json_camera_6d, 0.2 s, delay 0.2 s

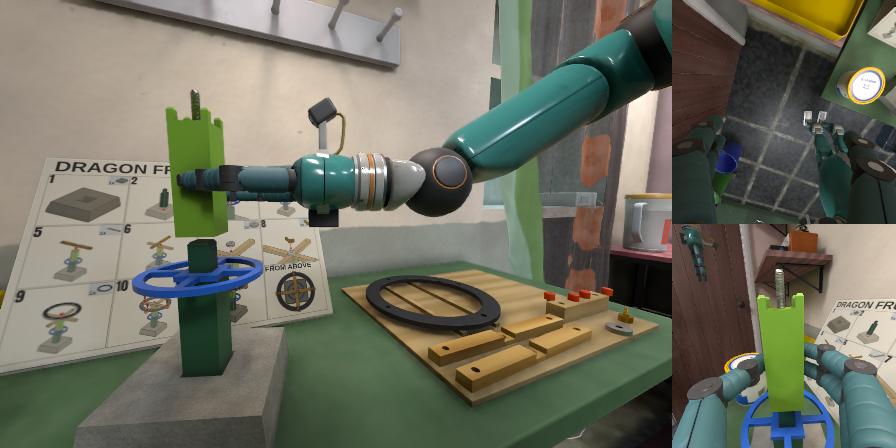R -129 -42 253, -100 1 -6, -6 -11 99, 30, tips 0 -23 144, 12 24 146, -12 24 146. L -535 -186 -125, 0 99 11, 77 -7 64, 126, tips 0 75 145, 12 -74 147, -12 -74 147. Base. Head -40 6. Camera 229, 0 -99 -10
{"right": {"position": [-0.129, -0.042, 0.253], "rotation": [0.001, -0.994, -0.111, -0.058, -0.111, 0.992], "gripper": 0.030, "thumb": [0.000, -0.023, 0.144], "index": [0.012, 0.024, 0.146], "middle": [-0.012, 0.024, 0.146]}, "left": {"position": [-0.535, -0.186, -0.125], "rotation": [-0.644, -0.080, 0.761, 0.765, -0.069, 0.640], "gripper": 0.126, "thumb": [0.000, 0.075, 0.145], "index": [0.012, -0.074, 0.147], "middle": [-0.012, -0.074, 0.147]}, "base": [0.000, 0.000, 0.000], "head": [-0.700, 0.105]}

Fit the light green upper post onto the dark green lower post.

{"right": {"position": [-0.130, -0.024, 0.254], "rotation": [0.001, -0.995, -0.101, -0.058, -0.101, 0.993], "gripper": 0.015, "thumb": [0.000, 0.007, 0.130], "index": [0.012, -0.002, 0.136], "middle": [-0.012, -0.001, 0.137]}, "left": {"position": [-0.535, -0.186, -0.124], "rotation": [-0.644, -0.080, 0.761, 0.765, -0.069, 0.640], "gripper": 0.126, "thumb": [0.000, 0.075, 0.145], "index": [0.012, -0.074, 0.147], "middle": [-0.012, -0.074, 0.147]}, "base": [0.000, 0.000, 0.000], "head": [-0.699, 0.105]}
